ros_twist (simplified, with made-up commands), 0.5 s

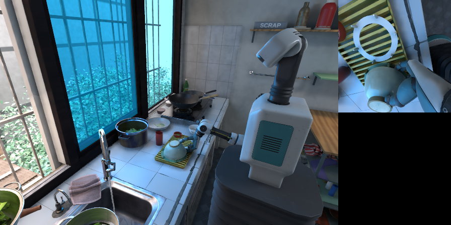R 461 -300 79, 75 53 -40, -32 -23 -92, 65, tips 15 7 124, 24 91 125, 7 85 125, -10 40 66, -21 39 59. Base. Camera 41 694 819, 43 -80 -41, -88 -48 2

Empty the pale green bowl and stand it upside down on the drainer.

twist: {linear: {x: -0.021, y: -0.014, z: -0.005}, angular: {x: -0.29, y: 0.41, z: 0.00}}
gripper: {position: 0.048}
thumb: {thumb_x: 0.003, thumb_y: 0.023, thumb_z: -0.001}
index: {index_x: -0.002, index_y: -0.017, index_z: 0.001}
middle: {middle_x: 0.000, middle_y: -0.010, middle_z: 0.000}
ring: {ring_x: 0.000, ring_y: 0.000, ring_z: -0.002}
little: {little_x: 0.000, little_y: 0.001, little_z: -0.002}
cmd_vel: {linear: {x: 0.000, y: 0.000}, angular: {z: 0.000}}
